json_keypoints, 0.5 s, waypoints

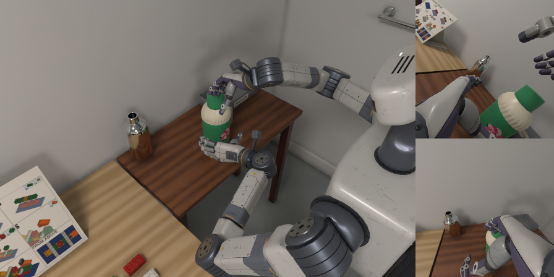R 590 -39 326, 27 50 -82, 89 -46 0, 90, tips 15 -6 124, 21 99 125, 4 99 125, -12 100 121, -28 99 105. L 578 -46 167, 78 -57 -26, -59 -81 0, 96, tips 15 25 115, 21 -119 116, 4 -120 117, -13 -120 113, -29 -116 93. Base. Camera 8 562 1010, 51 -48 -72, -71 -70 -3
{"right": {"points": [557.7, -99.8, 424.2, 541.4, -13.7, 325.6, 638.6, -64.7, 326.0], "thumb": [15.4, -5.6, 124.3], "index": [20.9, 99.3, 125.3], "middle": [4.0, 99.2, 125.3], "ring": [-12.5, 99.7, 121.3], "little": [-28.0, 99.3, 105.0]}, "left": {"points": [484.7, 21.9, 198.3, 544.4, -92.9, 166.6, 612.4, 1.0, 166.7], "thumb": [15.3, 25.0, 115.4], "index": [21.0, -118.9, 116.0], "middle": [3.9, -119.6, 117.5], "ring": [-12.6, -120.2, 113.2], "little": [-28.7, -116.1, 93.3]}, "base": [0.0, 0.0, 0.000]}

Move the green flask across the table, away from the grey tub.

{"right": {"points": [553.6, -91.4, 424.4, 537.2, -5.1, 325.9, 634.5, -56.1, 326.3], "index": [20.8, 99.7, 125.5], "middle": [4.0, 99.3, 124.8], "ring": [-12.6, 99.8, 121.3]}, "left": {"points": [503.1, 2.0, 145.7, 563.1, -112.9, 114.5, 631.0, -18.8, 114.5], "thumb": [15.3, 24.8, 115.1], "index": [21.0, -119.6, 116.2], "middle": [3.9, -119.8, 117.4]}}
